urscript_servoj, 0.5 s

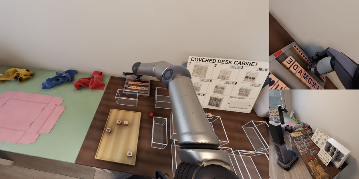R joints 103 22 31 55 95 36 -109, 681 -255 35, 0 0 -100, 87 -49 -1, 5, tips 12 29 104, 20 46 105, 5 47 105, -8 36 47. Torso joints 702. Base. Head -20 49. Camera 124 -29 612, 62 -22 -76, -34 -94 0
servoj([1.8000, 0.3913, 0.5363, 0.9680, 1.6655, 0.6259, -1.9038])
rq_move(238)
set_thumb([0.012, 0.029, 0.104])
set_index([0.020, 0.046, 0.105])
set_middle([0.005, 0.047, 0.105])
set_ring([-0.008, 0.036, 0.047])
set_torso([0.702])
set_base([0.000, 0.000, 0.0000])
set_head([-0.3488, 0.8556])

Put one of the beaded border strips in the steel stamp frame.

servoj([1.7970, 0.3939, 0.5327, 0.9732, 1.6573, 0.6111, -1.8845])
rq_move(255)
set_thumb([0.013, 0.030, 0.104])
set_ring([-0.008, 0.035, 0.047])
set_base([0.000, 0.000, 0.0004])
set_head([-0.3464, 0.8549])
